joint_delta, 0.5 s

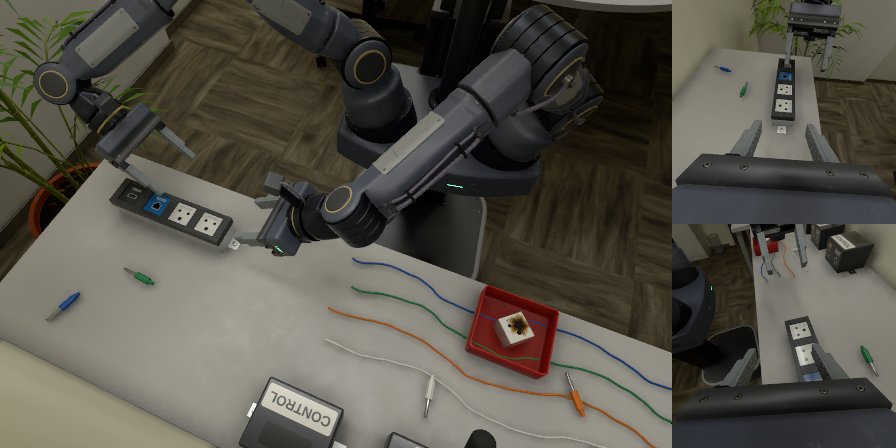R joints 50 31 1 68 26 98 54, 411 -462 121, 16 76 -63, 97 -25 -5, 78. L joints -42 58 -12 68 54 51 87, 477 -276 140, -9 -80 -59, -99 12 0, 63. Torso joints 412. Base. Camera 800 -31 798, -47 -14 -87, -28 96 -1

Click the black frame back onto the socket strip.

R530420486594521477491500 L500501500498500500501500 B500500500
